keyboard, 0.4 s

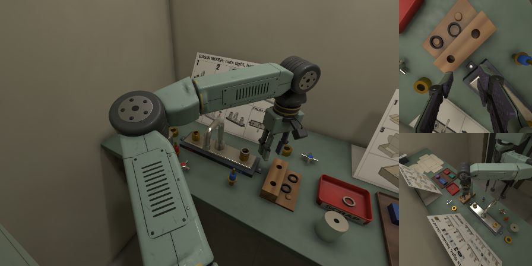R 227 417 418, 1 100 0, -97 1 -24, 43. Base. Head 31 40. Camera 523, 0 64 77, 100 0 0

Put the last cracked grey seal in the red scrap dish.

> a53 r8 w28
